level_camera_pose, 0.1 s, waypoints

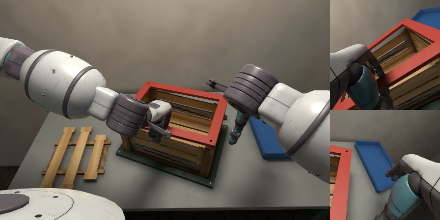R 239 503 418, 0 100 0, 78 0 63, 119, tips 22 -14 152, 30 129 154, 6 130 155. L -29 566 464, 4 99 10, -37 11 -92, 13, tips 25 -35 132, 26 -81 137, 9 -55 79. Base. Camera 764, -2 71 71, 100 3 0
R560626354500600500578500563119t500500500i500500500m500500500 L493642366504599510463511408013t500500500i500500500m500500500 B500500500

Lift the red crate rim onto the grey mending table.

Ri499501499 L493639366504599510463511408000t501489497i503515492m500499499 B501500500
